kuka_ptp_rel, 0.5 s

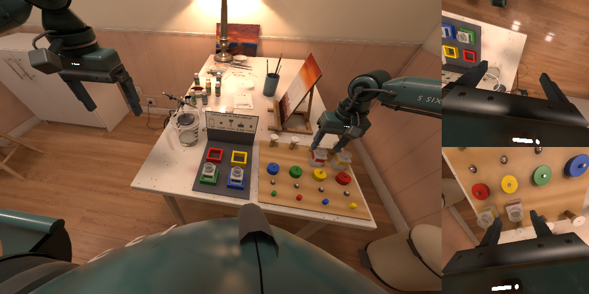R joints 102 45 -113 87 -81 75 -140, 516 -267 99, 0 0 -100, 2 100 0, 60. L joints 112 68 -90 112 106 -106 46, 390 314 270, 0 0 -100, 0 100 0, 110. Torso joints 296. Base. Camera 107 13 492, 66 11 -74, 16 -99 0

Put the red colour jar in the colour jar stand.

R: PTP_REL {A1 -4.98, A2 -1.35, A3 -1.06, A4 -1.72, A5 -2.90, A6 -4.54, A7 0.42}
R: GRIP(49.1)
